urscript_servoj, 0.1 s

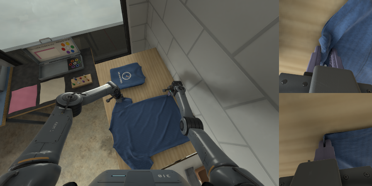R joints 30 4 3 39 -5 -69 70, 559 -304 15, 0 0 -100, -94 -35 0, 3. L joints 62 18 -113 54 -49 -5 60, 496 192 18, 0 0 -100, -94 -35 0, 23. Torso joints 698. Base. Head 0 69. Camera 216 0 925, 36 0 -93, 0 -100 0
servoj([0.5220, 0.0785, 0.0605, 0.6724, -0.0953, -1.1985, 1.2153]) # right
rq_move(248) # right
servoj([1.0752, 0.3114, -1.9786, 0.9442, -0.8507, -0.0880, 1.0556]) # left
rq_move(193) # left
set_torso([0.698])
set_base([0.000, 0.000, 0.0000])
set_head([-0.0001, 1.1988])

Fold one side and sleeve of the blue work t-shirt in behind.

servoj([0.5116, 0.0797, 0.0633, 0.6840, -0.0967, -1.2016, 1.2150]) # right
rq_move(255) # right
servoj([1.0735, 0.3150, -1.9777, 0.9528, -0.8493, -0.0940, 1.0582]) # left
rq_move(200) # left
set_base([0.000, 0.000, -0.0004])
